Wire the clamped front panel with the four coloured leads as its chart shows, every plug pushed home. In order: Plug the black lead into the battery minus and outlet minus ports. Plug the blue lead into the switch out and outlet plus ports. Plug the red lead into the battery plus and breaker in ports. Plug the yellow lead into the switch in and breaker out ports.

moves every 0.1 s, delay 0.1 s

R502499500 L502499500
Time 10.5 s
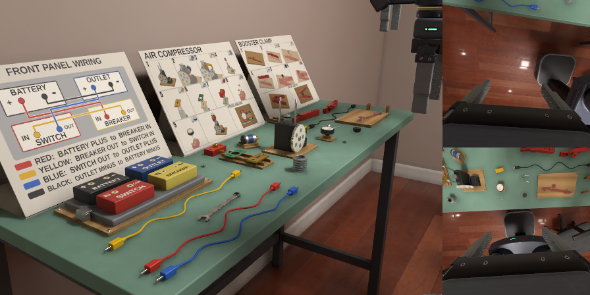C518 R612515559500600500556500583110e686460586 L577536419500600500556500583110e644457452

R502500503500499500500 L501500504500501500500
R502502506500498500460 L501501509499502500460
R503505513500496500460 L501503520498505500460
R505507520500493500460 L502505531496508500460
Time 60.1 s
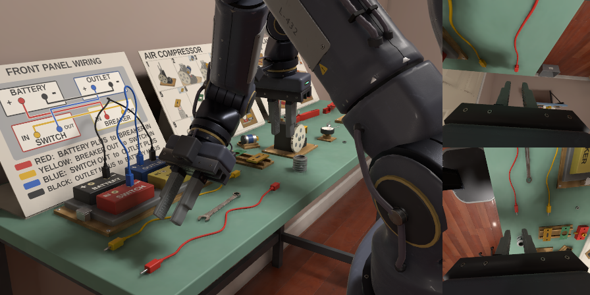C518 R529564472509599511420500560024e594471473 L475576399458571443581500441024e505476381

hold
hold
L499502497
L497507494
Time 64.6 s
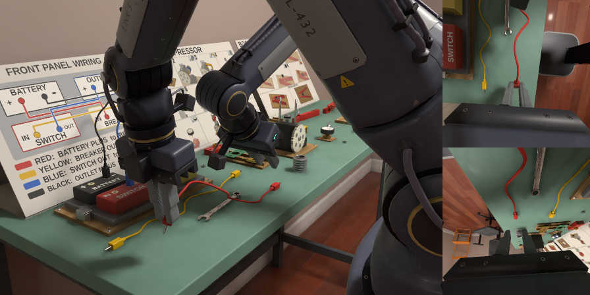C518 R521576462542570557419500559024e551486459 L476576400511598516581500441011e496470335

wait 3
L502499500
R501500501
L502499501
hold
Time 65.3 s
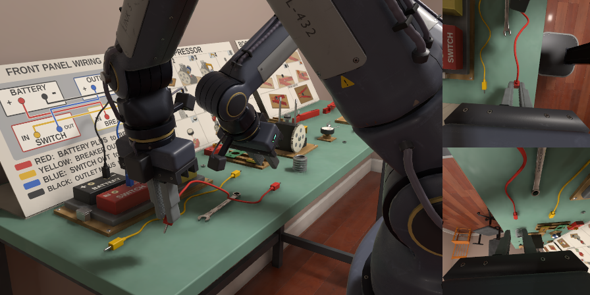C518 R521576462542571557419500559024e550486459 L476576400511598516581500441011e496470335

hold
hold
R503502502
R504506504
R507513508
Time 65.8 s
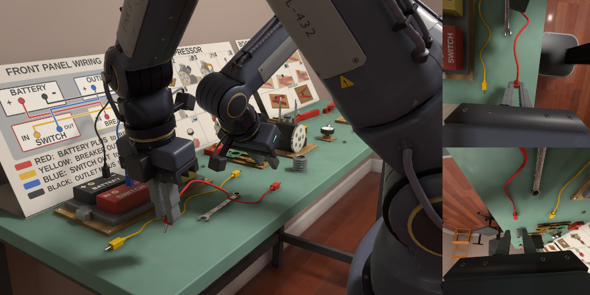C518 R521577463542571557419500559024e550486459 L476576401511598516581500441011e496470335

R509518510500499500500e498510510
R509521511
R509522511
R507520508
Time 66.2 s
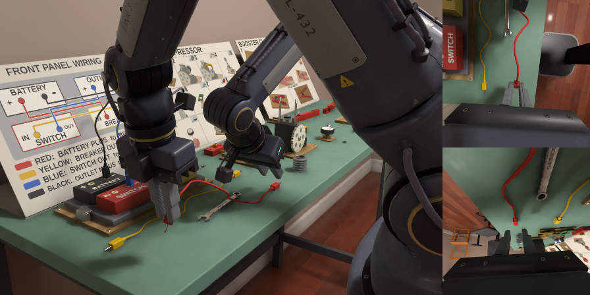C518 R524585467541571558419500558024e550490462 L476576401511598516581500441011e496470335

R505515505
R502510502
R502506501
hold
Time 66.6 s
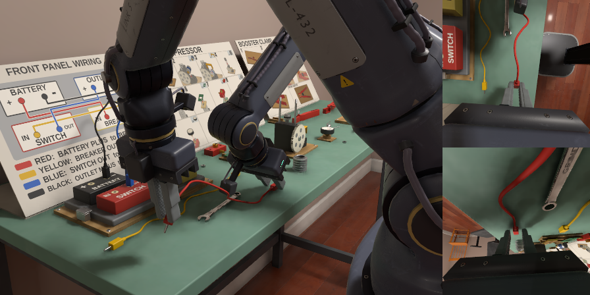C518 R526591469541570558419500558024e548493464 L476576401511598516581500441011e496470335

hold
R501499500500499500476
hold
hold
hold
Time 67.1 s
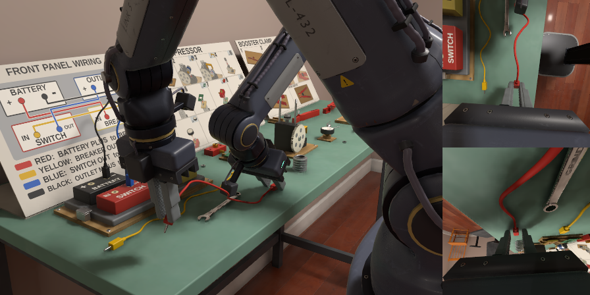C518 R526591469541570558418500557024e548493464 L476576401511598516581500441011e496470335

hold
hold
hold
hold
R500496499
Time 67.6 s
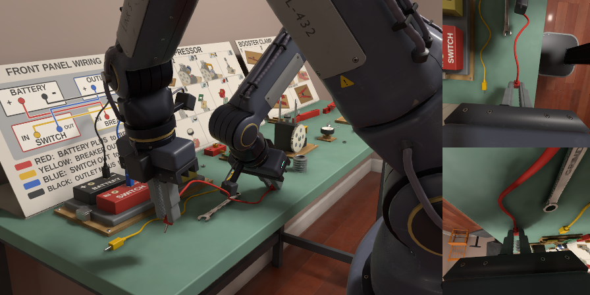C518 R526591469541570558418500557011e548493464 L476576401511598516581500441011e496470335

R499493498500501501500 L501498500
R496488496498501502500 L499496501501500499500
R493485496497501503500 L496495504502499499500
R489483496494502506500 L492495507503498499500
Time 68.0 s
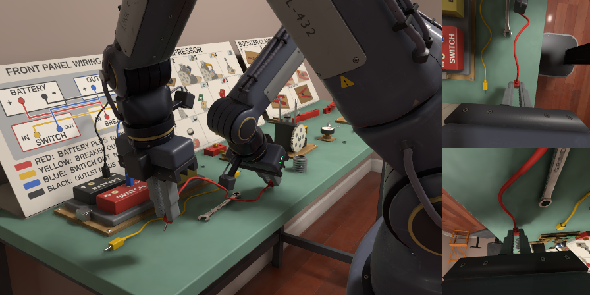C518 R524588468540572556419500558011e549492463 L476575401512598517581500441011e496470335

R485484497492503509500 L489495511504498498500
R482487499489503512500 L486494514505498497500
R479489500487503513500 L483494516506497497500
R480490500487504514500 L482494517506497497500
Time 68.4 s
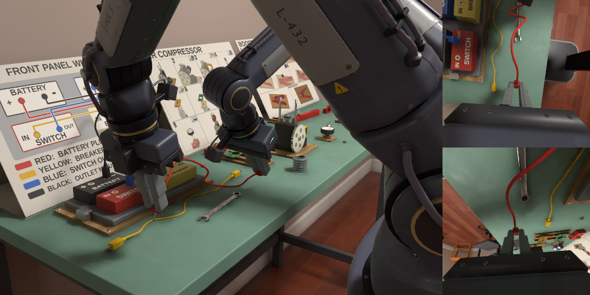C518 R517582467531584545421496562011e555487466 L470573406515596523583501444011e493472335

R480490500487504514500 L482494517507497497500
R479490500487504514500e519499517 L482495517507497497500
R479491499487504514500 L482494517507497497500
R478490500486504515500 L482494517506496497500
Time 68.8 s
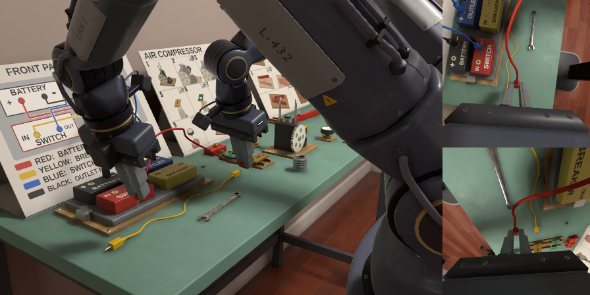C518 R508578467515595527426493567011e564484472 L462571413518593533585502448011e488477336

R479490499486504514500 L482494517506496497500
R479490500487504514500 L482494517506497497500
R479491500487504514500 L482495517507497497500
R480491500487504514500 L482495516507497497500
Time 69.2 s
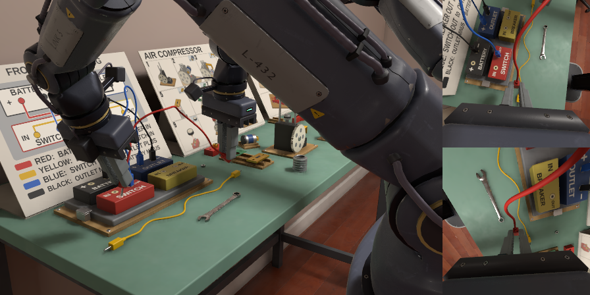C518 R498574467496600508432492573011e571485477 L454569421521589541588501452011e483482338

R479490500487504514500 L482494517507497497500
R478489500487504514500 L482494517506497497500
R478490500487503515500 L482495517506497497500
R479490500486504515500 L482494517507497497500
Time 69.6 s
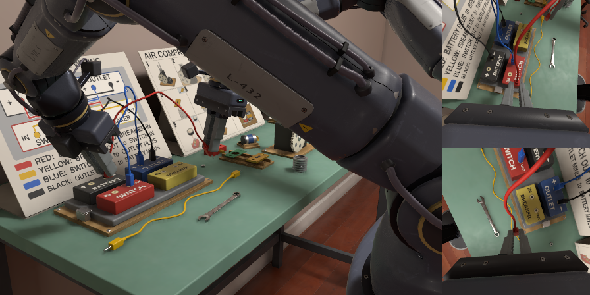C518 R489570467476597490438493578011e576487483 L446567428523583550590501456011e478488340

R480491499486504514500 L483494517507497497500
R479490499487504514500 L482494517506496497500
R478490499487504514500 L482495517506496497500
R479492499487503513500e505526517 L483496517506497497500
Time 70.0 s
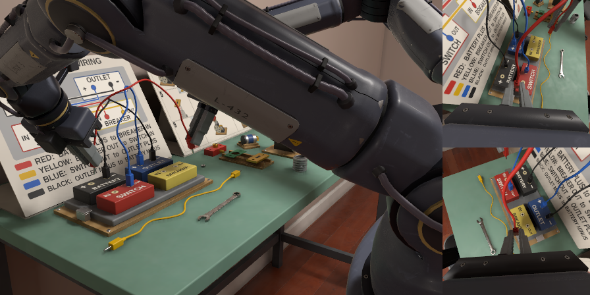C518 R480566467456586474444496582011e581493489 L439565435525577558592501460011e474495343

R481494499488503513500e504527516 L485498516506497497500
R482500498491503511500e500526513 L489503516505498498500
R484506496493502508500e494522508 L494509515504498499500
R487513494496501504500e489518504 L499515513
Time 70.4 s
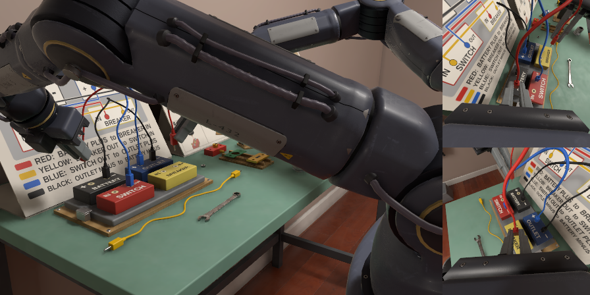C518 R472566467442573465447500585011e582502495 L433565442526572565593500463011e471503348

R490516494e488515502 L502517511
R493514494 L503514508500500500500
R496510496 L503510505
R499506498 L502505502
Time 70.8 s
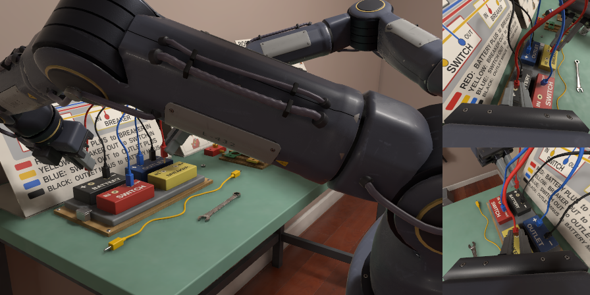C518 R468571465440571463448501585011e578509496 L433571446525571566593500464011e469508351

L502502500
R501501500
L501500499
hold
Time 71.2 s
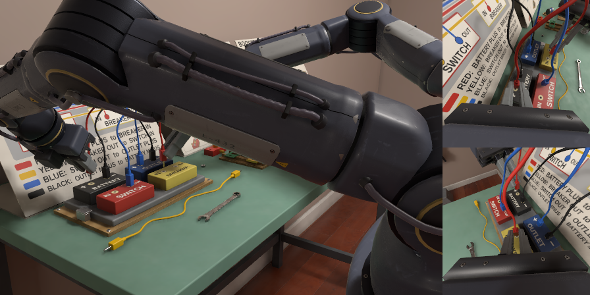C518 R467573465440571463448500585011e577509496 L433573447525571566593500464011e469508352

hold
hold
R501501499 L501502500
R501503499 L501504500
R501505499 L501505500
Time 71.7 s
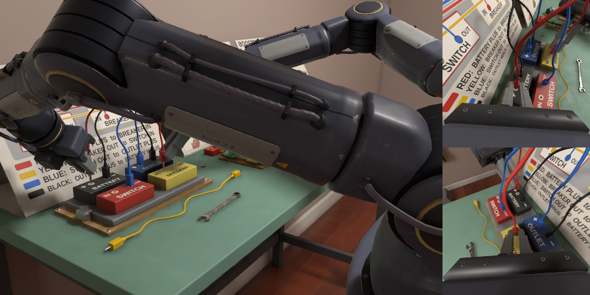C518 R467574465440571463448500585011e577510496 L433574447525571566593500464011e469509352

R501505499 L501504499
R501505499 L501505499
R501505499 L501505499
R501504500 L501504499
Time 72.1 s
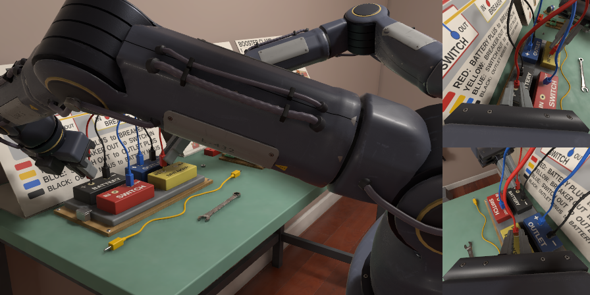C518 R467576464440571463448500585011e577511496 L433576447525571566593500464011e468510352

hold
R501501499500500500500
R501501499
hold
R501502499
R501504499500500499500 L501505500
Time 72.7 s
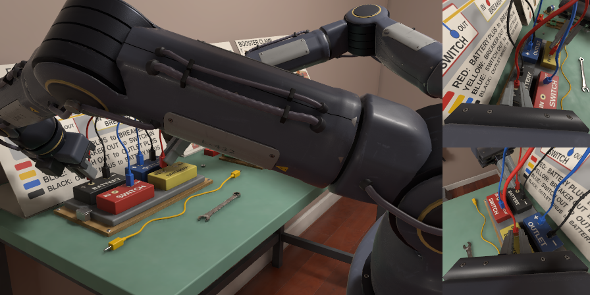C518 R467576464439571463448500585011e577511497 L433576447525571566593500464011e468511352

R501507499 L501508500499500500500
R501510499 L501510500
R501510499500500498500 L501510500498500500500
R501511499 L501512500
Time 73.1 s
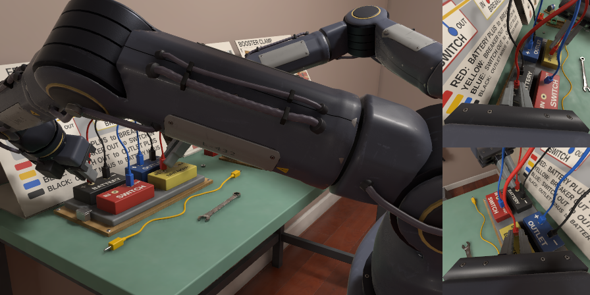C518 R467578464439570463448500586011e577512497 L433577447525570566593500464011e468511352

R501512499 L501513500
hold
hold
R501505499500499498513 L501505500498500500513
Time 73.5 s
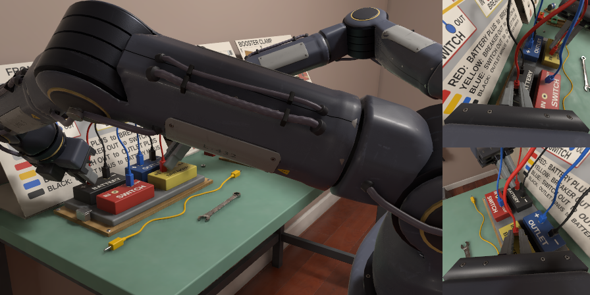C518 R467579464439571463448500586011e576513497 L433579447526571566593500464011e467513353

R501502499 L501502499
R502501499501500498500 L501501499
hold
R501499499 L502498500
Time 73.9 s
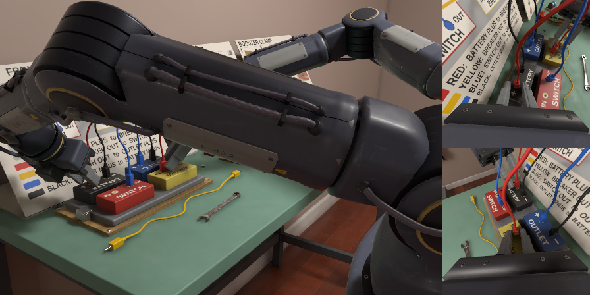C518 R467580465441572463448501585024e576513497 L433579447526571565593499464024e468512353

hold
hold
hold
hold
R503497501 L500497497
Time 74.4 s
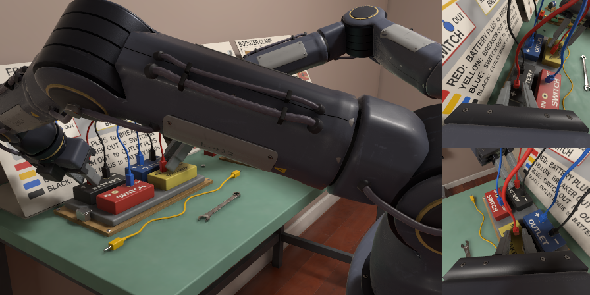C518 R467579464441572463448501585024e576512496 L433579447526572565593499464024e468512353

R506494502 L499494494
R510489505 L499489490
R513486507501499499500 L501487485498500501500
R516485509503498497500 L505487478495501503500
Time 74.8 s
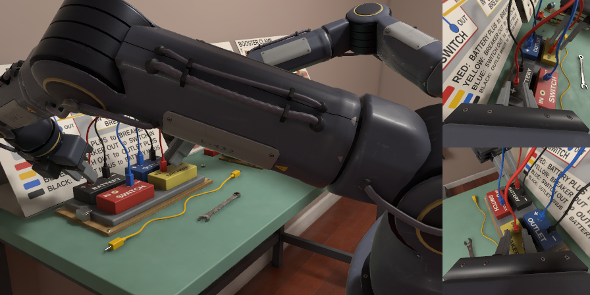C518 R470576466441572464448501586024e578511497 L433576444526572565593499464024e468510351

R518486511504497496500 L512489472492502504500
R519489511506496494500 L521493468489502506500
R519492511508495492500 L528497465486502507500
R518493511509494491500 L533500464484503508500
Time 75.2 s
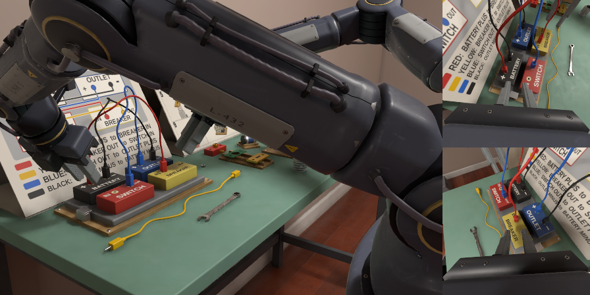C518 R477571470448579466444499583024e583505496 L438573433521581554593501462024e472499345

R518495511509494490500 L533501466483503508500
R518496511510494490500 L529502471483503508500
R518496511510495491500 L524502477483503508500
R518496511509495491500 L518502484483503508500
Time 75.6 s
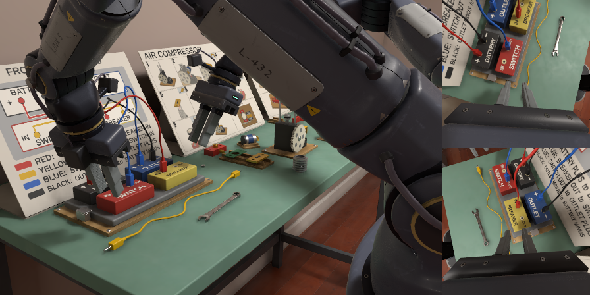C518 R484569475462589474437496577024e583498493 L451574419512593533591503458024e483483343

R519495511510494490500 L514502490483503509500
R518495511510494490500 L510502494483503509500
R518495510510494490500e496494494 L508501496483503509500
R518495510509494490500 L507501497482503508500
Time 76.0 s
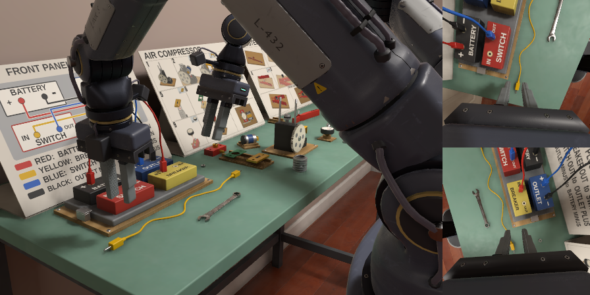C518 R492568480477596484430495571024e582493489 L456575415501600509589504454024e489476350

R518495511509494490500 L505502498483503508500
R518495511510494491500 L503502499483503509500
R518496510510494491500 L503502500483503509500
R518496510510494490500 L503502501483503509500
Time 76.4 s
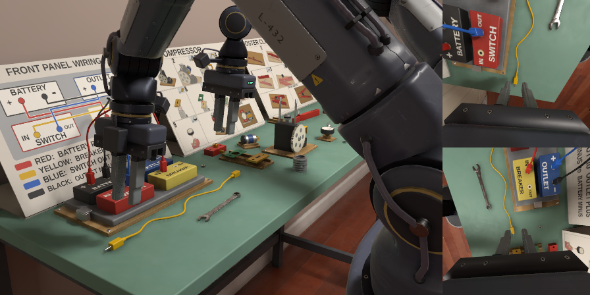C518 R498566484490599494424496565024e581490487 L457576415490599488586503450024e493476362

R517495510509494490500 L501502501484503509500
R516495509508495492500 L501501501485503508500
R514496508507496493500 L501500500488502506500
R510497505505497495500 L501500500491501505500
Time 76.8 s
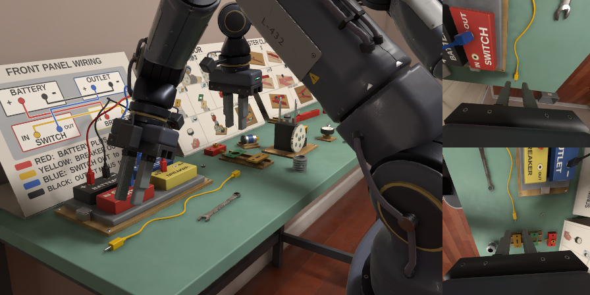C518 R506564489504600508418499558024e580487484 L458576416476590464584501445024e497479375

R506498503504498497500 L501500500494501503500
hold
hold
hold
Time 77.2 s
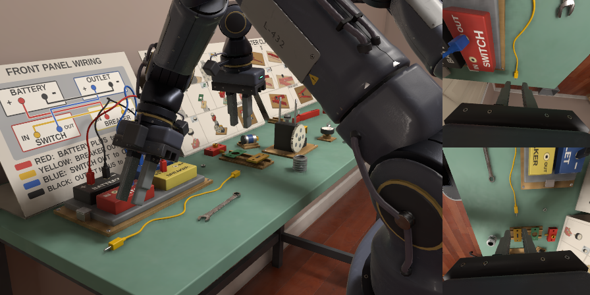C518 R508564490508599512417500556024e579485483 L458577416472587458583500444024e499481380

hold
hold
R500499498 L500499498
hold
hold
L500500499
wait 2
L499503497
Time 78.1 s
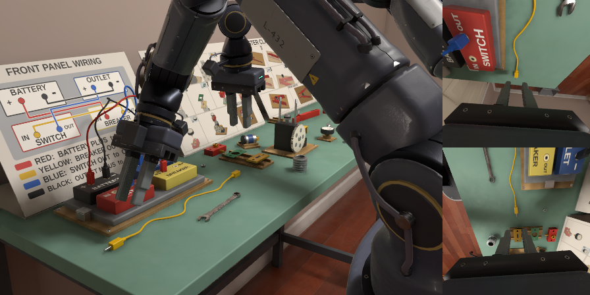C518 R508564490508599512417500556024e579485483 L458577415472587458583500444024e498481380

L498507495
L495512491
L493517488
L493522487
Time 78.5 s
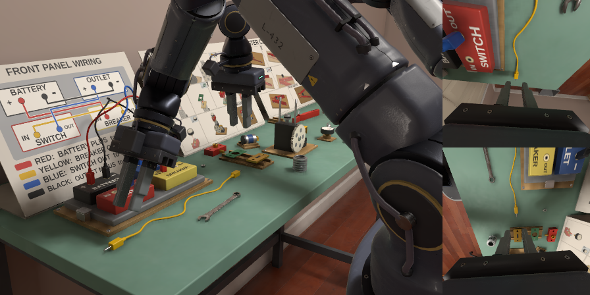C518 R508564490508599512417500556024e579485483 L457580414472587458583500444024e497482380

L494524488
L495520491
L496515494
L499509497
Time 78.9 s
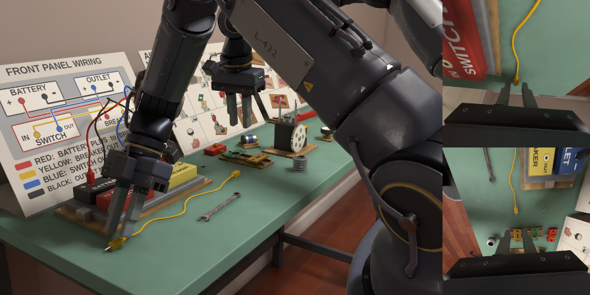C518 R508564490508599512417500556024e579485483 L453589409472587458583500444024e494485381

L500505498
hold
hold
L501500500500500501476
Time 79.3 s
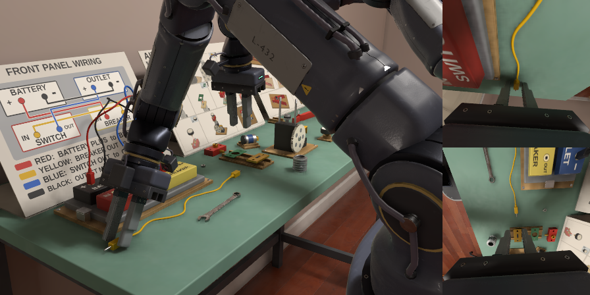C518 R508564490508599512417500556024e579485483 L453592409472587458583500444024e493486381

hold
hold
hold
hold
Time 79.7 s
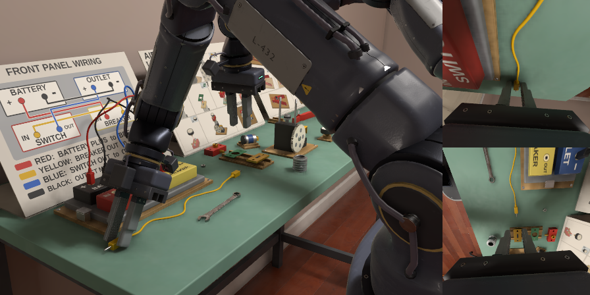C518 R508564490508599512417500556024e579485483 L453592409472586458583500444013e494487382

hold
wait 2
R501499500500500499500 L501496500502500499500
R501500499501500499500 L502493501505500497500
R500501498503500498500 L503488503508500495500
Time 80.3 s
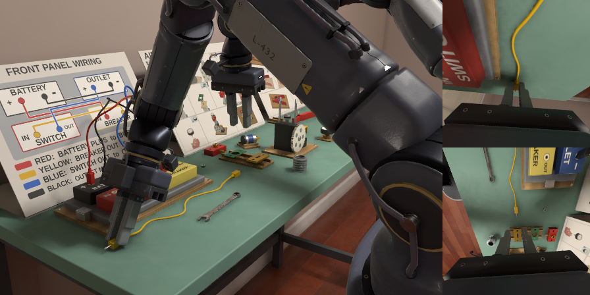C518 R508564490509599512417500556024e579485483 L453591409472587460583501444011e494486381

R499503497506500497500 L504486504511500493500
R497506495508500495500 L505484507514500490500
R495509491509500494500 L506485507516500489500
R493512489511500493500 L506486507517500489500
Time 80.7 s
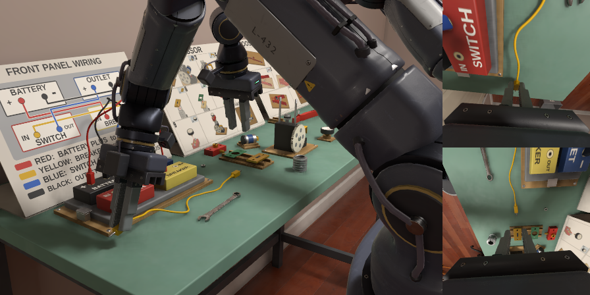C518 R507566489514597521417500556024e575486481 L455585412483595475583500444011e492481372

R492514488512500492500 L506487507517500489500
R491515487513500492500 L506487507517500489500
R492514488512500492500 L506487508516500489500
R493512488511500493500 L505488507515500490500
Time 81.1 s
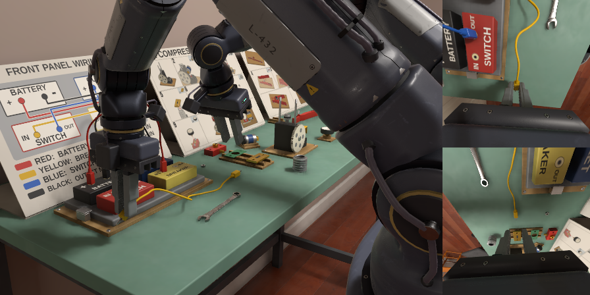C518 R503572484525590537417500556024e562489475 L457580415499600499583500444011e489479359

R494511490509500494500 L505490506513500491500
R496508493506500496500 L504492504509500494500
R498505496504500497500 L503495503506500496500
L502497501503500498500
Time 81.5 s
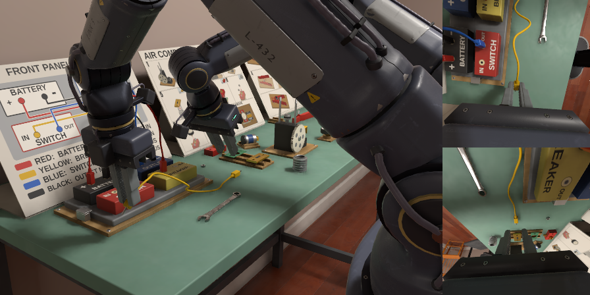C518 R500576480531583546417501556024e552494469 L458577417509599514583500444011e487479350

R501500499501500500500
hold
hold
hold
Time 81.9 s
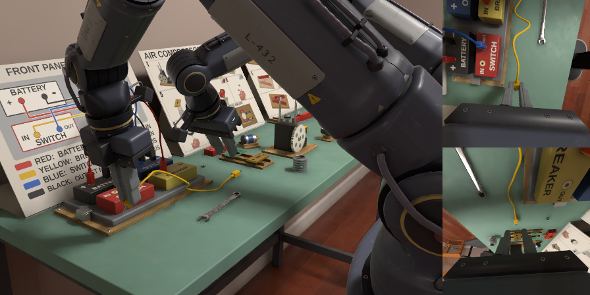C518 R500576480532582548417500556024e550494468 L459576417511598517583500444011e486479348

hold
R502499501
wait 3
R503503502e500505505
R504507504
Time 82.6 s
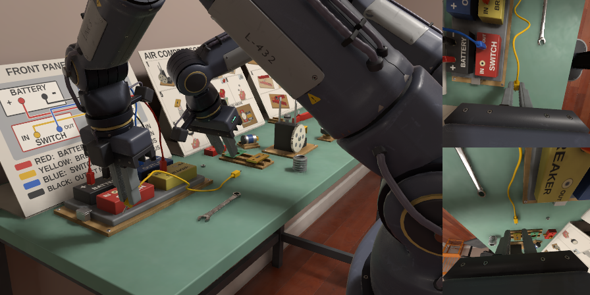C518 R500576480532582548417500556024e551494468 L459576417511598516583500444011e486479348

R507513508500499500500
R508517511
R509521512500499500500
R509523512500499500500
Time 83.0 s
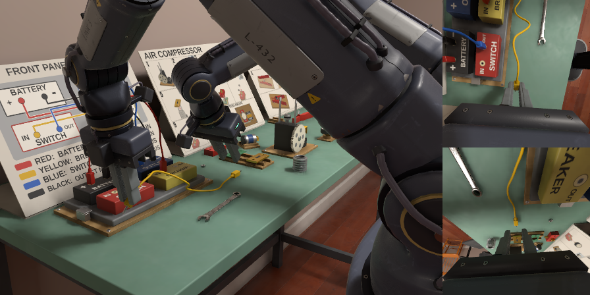C518 R502581483532582548417500555024e552496471 L459576417511598516583500444011e486479348

R507520508
R505515505 L501499500
R503509502
R501505501
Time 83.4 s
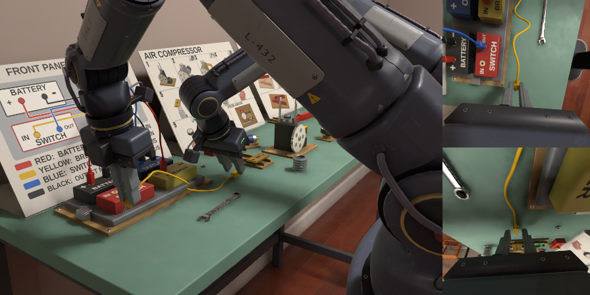C518 R505590487532582548416500554024e551500473 L459576417511598516583500444011e486479348

R501502500
hold
R501500500500500500476
hold
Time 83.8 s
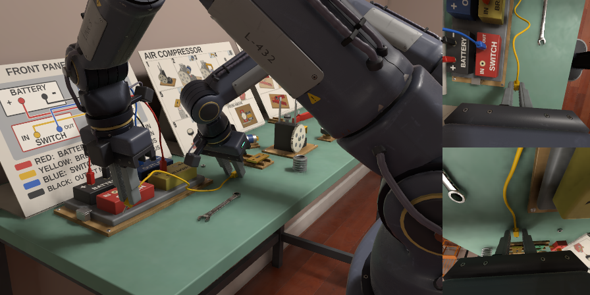C518 R505592487531582548416500554024e551500474 L459576417511598516583500444011e486479348

hold
hold
hold
hold
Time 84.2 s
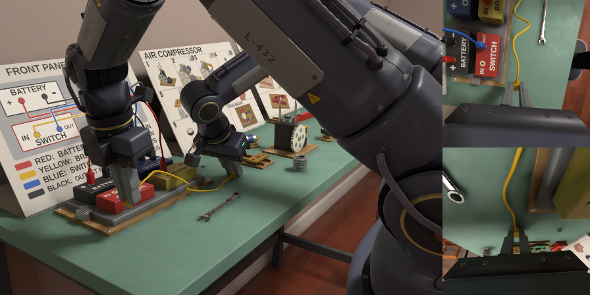C518 R505592487532582548416500554011e551501474 L459576417511598516583500444011e486479348

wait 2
R500496498
R499492497 L501498500
R498487496498500502500 L501496500501500500500
R496484495496501504500 L500495501503499499500
R494483494494501506500 L499495503504498498500
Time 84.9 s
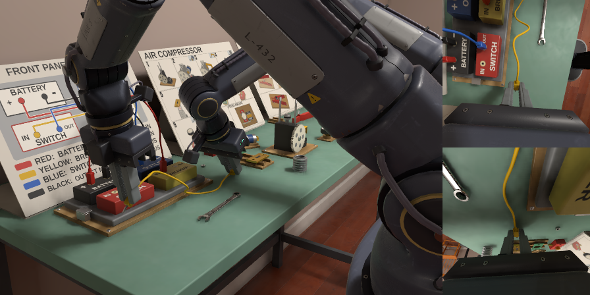C518 R504589486531582547416500554011e552499473 L459576417511598517583500444011e486479348

R492485494491502508500 L497494504506498497500
R491487495488503510500e517496513 L496494505508498496500
R489489495486503512500e520498516 L495494505509498496500
R489489495486503513500e520498516 L495494506509498495500
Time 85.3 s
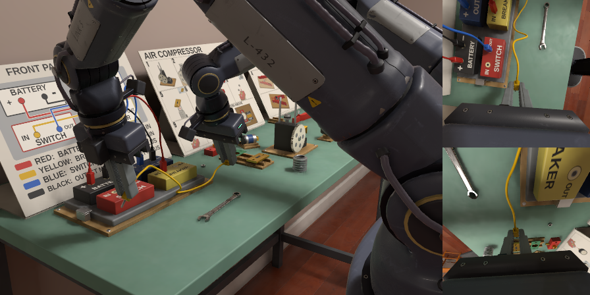C518 R501583484522591536418498557011e558495476 L457574419515596525585501447011e485480345

R489489496485503513500 L495493506510497495500
R490490496485503513500 L496494507510497495500
R490490495486503513500 L496494507509498496500
R489490495486503513500 L495494506509498496500
